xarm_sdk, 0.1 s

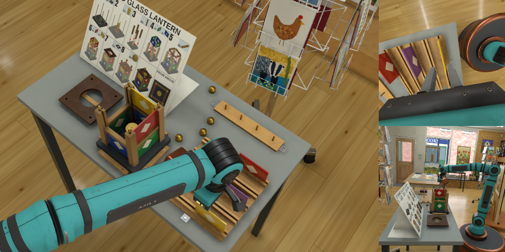R 505 -186 130, 0 1 -100, -100 2 0, 28. Camera 78 -397 1172, 46 32 -83, 62 -78 4
arm.set_servo_cartesian([505.4, -185.9, 129.7, -179.9, 0.6, -91.2])
arm.set_gripper_position(218)

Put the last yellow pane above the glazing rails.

arm.set_servo_cartesian([501.5, -195.8, 99.8, -180.0, 0.0, -91.2])
